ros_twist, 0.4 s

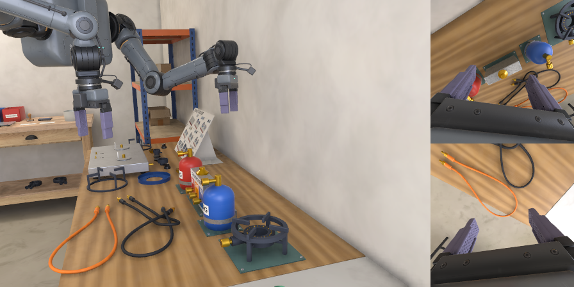R 416 -317 1169, 1 1 -100, 100 -8 0, 94. L 621 137 1186, 6 -4 -100, 13 -99 5, 94. Base. Camera 1185 -1026 1344, -46 86 -21, 88 47 -3

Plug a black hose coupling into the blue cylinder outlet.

right_twist: {linear: {x: 0.000, y: 0.000, z: 0.000}, angular: {x: 0.00, y: 0.00, z: 0.00}}
right_gripper: {position: 0.094}
left_twist: {linear: {x: 0.000, y: 0.000, z: 0.000}, angular: {x: 0.00, y: 0.00, z: 0.00}}
left_gripper: {position: 0.094}
cmd_vel: {linear: {x: -0.051, y: -0.208}, angular: {z: 0.524}}
